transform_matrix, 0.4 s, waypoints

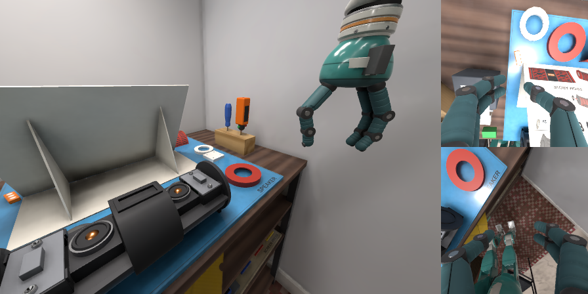R 415 -254 986, -1 0 -100, -23 -97 0, 66, tips 0 -42 145, 12 41 147, -12 41 147. L 541 439 957, 3 -2 -100, 61 -79 3, 29, tips 0 24 146, 12 -22 147, -12 -23 147. Base. Head -9 23. Camera 200 -15 1077, 91 -15 -39, -16 -99 0
right matrix: 0.972 -0.233 -0.009 0.415 -0.233 -0.973 -0.002 -0.254 -0.008 0.004 -1.000 0.986; gripper: 0.066; thumb: 0.000 -0.042 0.145; index: 0.012 0.041 0.147; middle: -0.012 0.041 0.147
left matrix: 0.789 0.614 0.026 0.541 0.614 -0.789 -0.023 0.439 0.006 0.034 -0.999 0.957; gripper: 0.029; thumb: 0.000 0.024 0.146; index: 0.012 -0.022 0.147; middle: -0.012 -0.023 0.147
base: 0.000 0.000 0.000
head: -0.164 0.398

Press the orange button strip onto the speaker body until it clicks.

right matrix: 0.974 -0.225 -0.014 0.416 -0.225 -0.974 -0.002 -0.254 -0.013 0.005 -1.000 0.986; gripper: 0.067; thumb: 0.000 -0.043 0.145
left matrix: 0.618 0.786 0.018 0.575 0.786 -0.618 -0.004 0.447 0.008 0.017 -1.000 0.871; gripper: 0.030; index: 0.012 -0.022 0.146; middle: -0.012 -0.023 0.146
